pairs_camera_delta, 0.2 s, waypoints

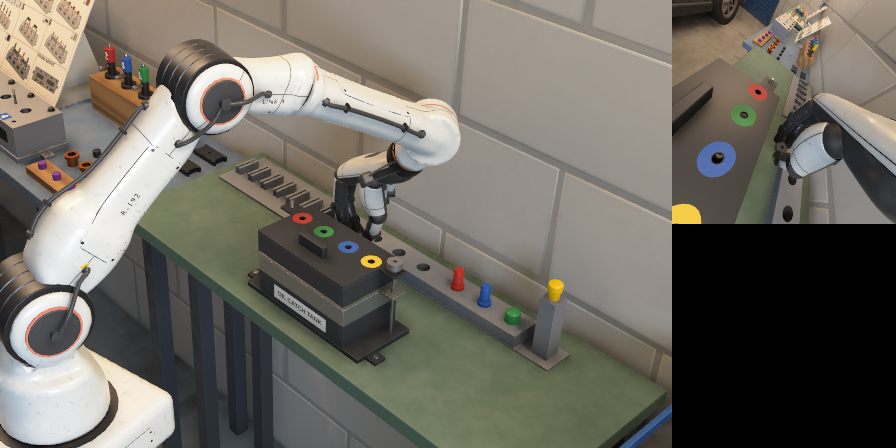R 43 19 1775, -2 83 55, -60 -45 66, 14, tips 22 50 176, 34 85 178, 9 86 177, -14 61 80, -32 60 72. Base. Camera 1059, 2 -84 -54

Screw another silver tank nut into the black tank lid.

position x=-4 y=-25 z=-16 rotation rx=-0.1 ry=+2.5 rz=+1.7 grip=-14 thumb thumb_x=+2 thumb_y=+20 thumb_z=-7 index index_x=-2 index_y=-10 index_z=-3 middle middle_x=+0 middle_y=-11 middle_z=-5 ring ring_x=-1 ring_y=+0 ring_z=+1 little little_x=+1 little_y=+0 little_z=+0 | base forward=+0 left=+0 turn_left=+0.0
